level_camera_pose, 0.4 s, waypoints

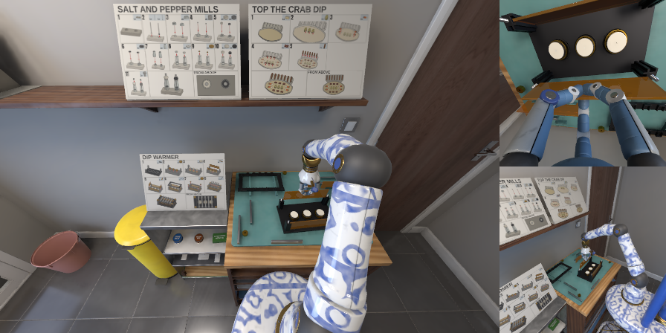R 278 619 530, 13 99 -2, -83 13 54, 0, tips 0 -5 146, 6 2 145, -9 7 145. Base. Camera 755, 0 65 76, 100 0 0
R569655383513599498417513554000t500500500i500500500m500500500 B500500500

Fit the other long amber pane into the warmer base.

R570658383516599498417514554012t500517490i478489484m519487486
